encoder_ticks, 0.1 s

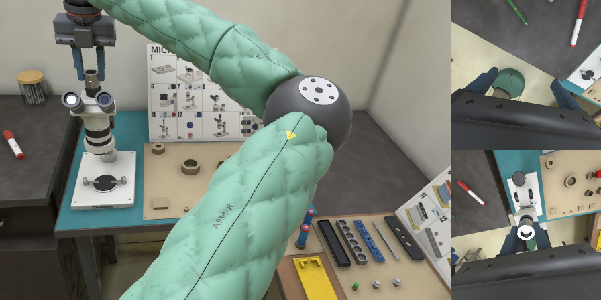R joints 106 31 -88 89 103 -98 46, 828 -77 320, 2 2 -100, 24 -97 -2, 31. L joints 91 53 -72 117 -81 106 -85, 671 239 254, 0 0 -100, 50 -87 0, 110. Torso joints 557. Camera 117 -381 680, 81 0 -59, 7 -99 10
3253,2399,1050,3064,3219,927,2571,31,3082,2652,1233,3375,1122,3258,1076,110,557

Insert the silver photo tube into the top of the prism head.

3250,2402,1052,3064,3224,929,2570,21,3082,2652,1233,3375,1122,3258,1076,110,557
